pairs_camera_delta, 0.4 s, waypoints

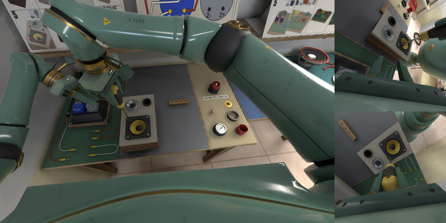R -164 -48 401, 0 51 86, -22 84 -50, 31. L -299 -45 503, 72 50 48, 27 43 -86, 40. Base. Head -5 59. Camera 597, 0 -51 -86

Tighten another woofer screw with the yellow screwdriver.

R: position x=+1 y=-2 z=-3 rotation rx=-0.1 ry=-0.9 rz=-1.4 grip=-31 | L: position x=+0 y=+0 z=+0 rotation rx=+0.1 ry=+0.0 rz=+0.0 | base forward=+0 left=+0 turn_left=+0.0
